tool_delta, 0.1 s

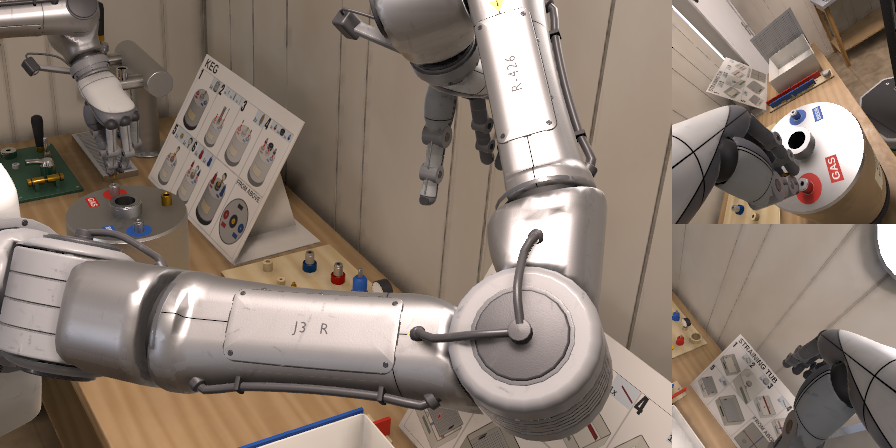R 140 441 933, 0 100 0, 68 0 73, 104, tips 9 -10 133, 25 112 135, 7 113 135, -11 113 131. L -350 721 1519, 4 100 -1, -68 3 74, 1, tips 17 -41 135, 26 -58 135, 7 -58 136, -11 -44 66. Base. Camera 980, 1 48 88, 100 -3 0

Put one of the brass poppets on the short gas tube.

R500500500500500500500 L500500504500501500499t501494498i499502499m500503498r500500500 B500500500
